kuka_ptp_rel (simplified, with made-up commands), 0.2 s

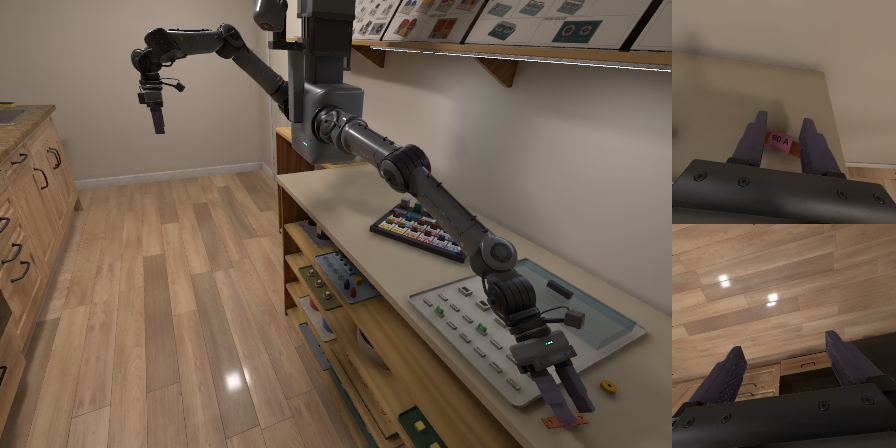R joints 136 5 -132 70 -75 54 145, 565 -113 279, 0 0 -100, 0 100 0, 94. L joints 34 93 -148 35 16 -4 17, -34 1079 37, 3 85 -53, 100 -4 0, 40. Torso joints 600. Base. Camera 510 1234 572, -38 -79 -47, -91 41 5

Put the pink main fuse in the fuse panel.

R: PTP_REL {A1 -0.02, A2 0.04, A3 0.09, A4 0.09, A5 0.01, A6 -0.06, A7 0.10}
L: PTP_REL {A1 -9.02, A2 -3.44, A3 -0.02, A4 -2.71, A5 1.64, A6 -1.84, A7 9.06}
